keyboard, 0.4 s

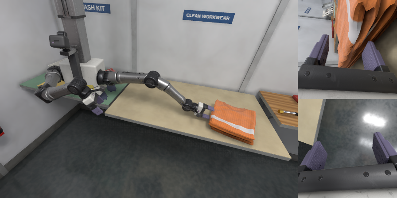R -263 533 674, 52 85 11, 21 0 -98, 94. L 486 667 818, 95 17 -28, -16 99 5, 68. Base. Camera 1555, 3 57 82, 100 -5 0

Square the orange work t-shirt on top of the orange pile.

L> d7
